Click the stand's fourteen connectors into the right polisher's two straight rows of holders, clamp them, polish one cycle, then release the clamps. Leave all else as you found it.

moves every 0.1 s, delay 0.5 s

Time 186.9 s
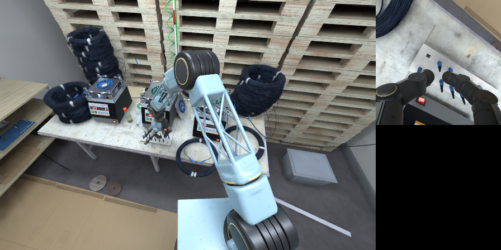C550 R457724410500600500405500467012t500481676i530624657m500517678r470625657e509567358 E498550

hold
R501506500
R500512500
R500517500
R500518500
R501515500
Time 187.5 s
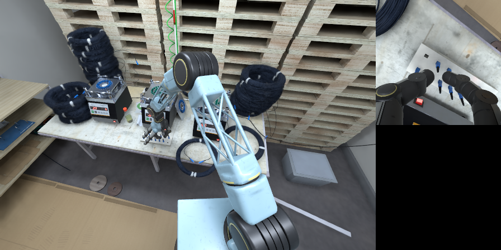C550 R457725410500600500406500467012t500481676i530624657m500517678r470625657e508568358 E498550

R501510500
hold
hold
hold
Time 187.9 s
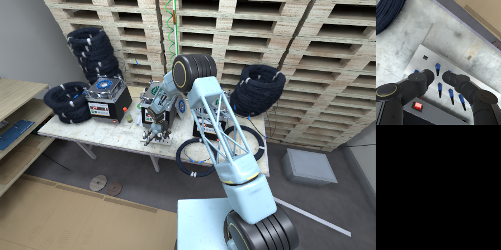C550 R457730410500600500406500467012t500481676i530624657m500517678r470625657e508570359 E498550

hold
Rt500503500m500497500
Rt500504500m500496500
Rt500504500m500496500
Rt500504500m500496500
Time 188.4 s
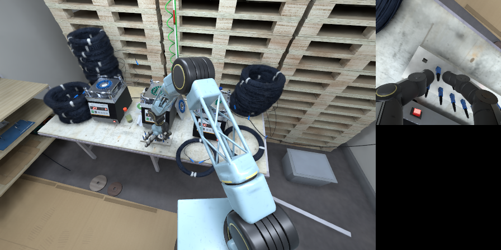C550 R457733410500600500406500467012t500481676i530624657m500517678r470625657e507573361 E498550

Rt500504500m500496500
Rt500504500m500496500
Rt500501500m500498499
Rt500505498i500496503m500491496r500498502
Rt500509496i500493506m500485493r500494505
Rt500510495i500492506m500483492r500492507
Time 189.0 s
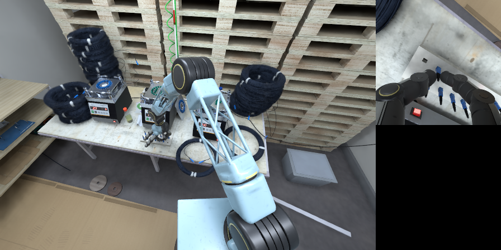C550 R457733410500600500406500467003t500486676i530624657m500512678r470625657e507573361 E498550

R500501500t500511495i500492506r500492506
Ri500492506r500492506
Ri500492505r500492506
Ri500492505r500492505
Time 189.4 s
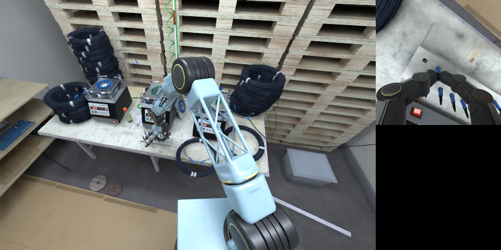C550 R457733410500600500406500467000t500487676i530622659m500510678r470624658e507573361 E498550

Ri500492505r500493505
Ri500492505
R500497500i500492504r500496502
R500491500i500491504r500501499
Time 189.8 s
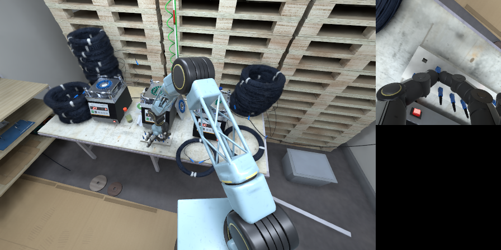C550 R457733410500600500406500467000t500488675i530612666m500510677r470613666e507573361 E498550

R500481500r500502499
R501474500r500498501
R501469500r500497501
R500469500r500499500
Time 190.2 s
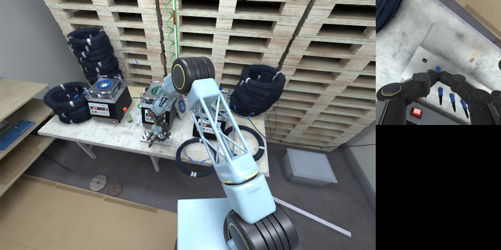C550 R457733410500600500406500467000t500488675i530602673m500510677r470606671e507573361 E498550

R499480500r500497501
Rr500495503
R500501500
R500501500r500496502
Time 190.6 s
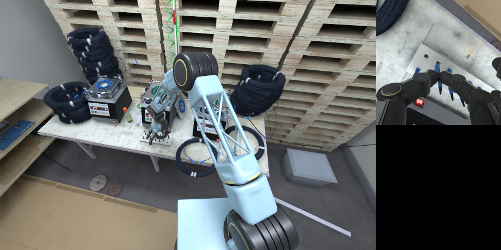C550 R457726410500600500406500467000t500488675i530595676m500510677r470606671e508568359 E498550

hold
R503497500
R509488501
R517475502r500499500
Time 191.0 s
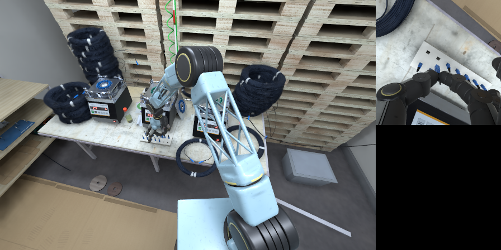C550 R457718410500600500405500467000t500488675i530595676m500510677r470600674e511562356 E498550

R525464502501500501500
R530457503502501502500r500498500
R533453503502501502500
R533450503502501502500
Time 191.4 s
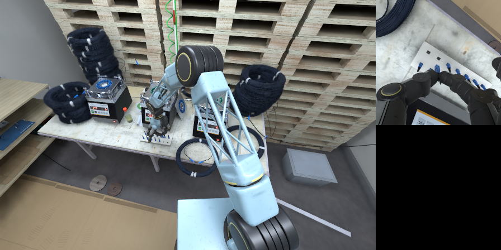C550 R457716410500600500406500467000t500488675i530595676m500510677r470597676e511562356 E498550

R534450504502501502500
R534450504502501502500
R535451504502501502500
R535452505502501502500
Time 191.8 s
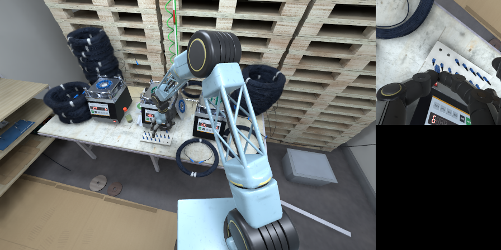C550 R467701411498600503405499468000t500488675i530595676m500510677r470595676e520551351 E498550

R536454508502501502500
R539458513503501503500
R542463520503501503500
R545470526503501503500
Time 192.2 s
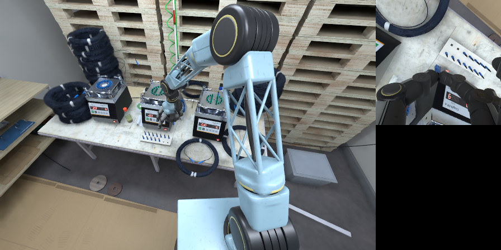C550 R481681413495600506405497469000t500488675i530595676m500510677r470594676e534537341 E498550

R545478532503501502500
R545487536503501502500
R544494541503501503500
R544499543503501503500
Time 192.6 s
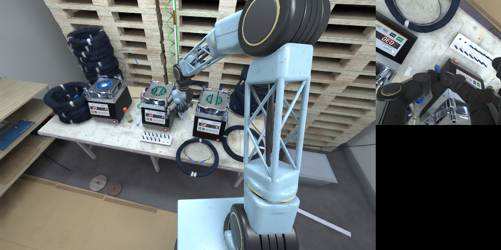C550 R496662417491599511405495470000t500488675i530595676m500510677r470594676e546527330 E498550

R543502544503501503500
R542503543503501502500
R542504543503501502500e519517519
R542508543504501502500
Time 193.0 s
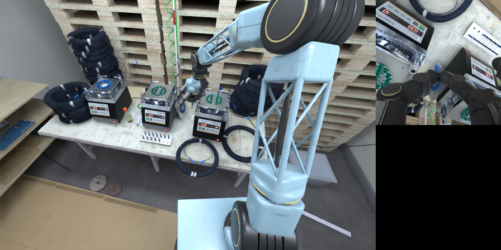C550 R514654430488598515405493471000t500488675i530595676m500510677r470594676e557525327 E498550

R540514543
R537519538503500501500
R529521531503500501500
R520517521503501501500
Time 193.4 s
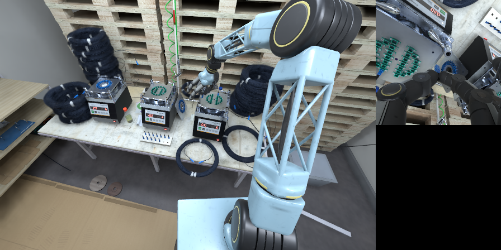C550 R531654448485597519405490472000t500488675i530595676m500510677r470594676e567532335 E498550

R511511512
R505506506
hold
R501502500
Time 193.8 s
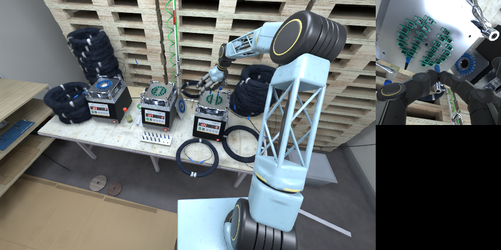C550 R547659464483596522405489471000t500488675i530595676m500510677r470594676e574542345 E498550

hold
R500501500
hold
hold
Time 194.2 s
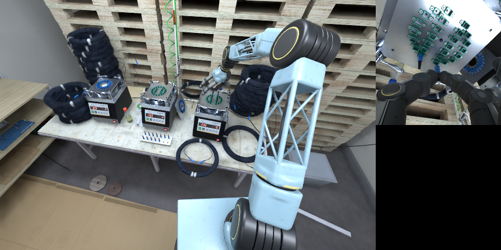C550 R551663469482596523405489472000t500488675i530595676m500510677r470594676e578547349 E498550

hold
R500505500500500501500
R499508499501499502500
R500507499
R501503498
R501501498
R501502497
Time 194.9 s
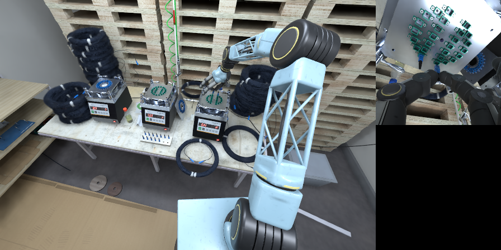C550 R551663469482595524405489472000t500488675i530595676m500510677r470594676e578547349 E498550

R502502497
R501502498499500500500
R499501501495500497500
R497501505491500495500
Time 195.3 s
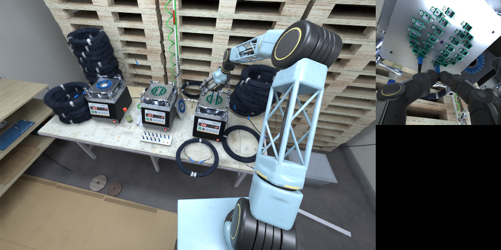C550 R551665469480595525405488471000t500488675i530595676m500510677r470594676e579548350 E498550

R495501508488500494500
R496502509487500493500
R496502509487500493500
R495502509488500493500
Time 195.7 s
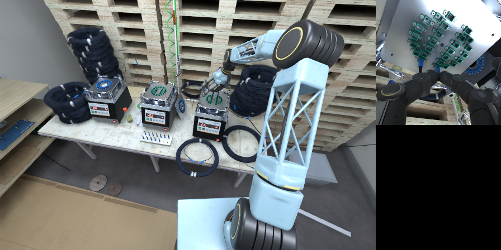C550 R552665468481595524405488471000t500488675i530595676m500510677r470594676e580548349 E498550

R497502506492501495500
hold
hold
hold
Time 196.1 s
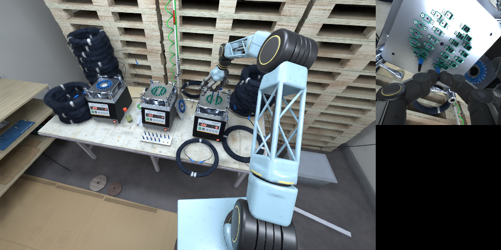C550 R551666470489599508404491473000t500488675i530595676m500510677r470594676e573554357 E498550

hold
hold
R500504500
R500508500
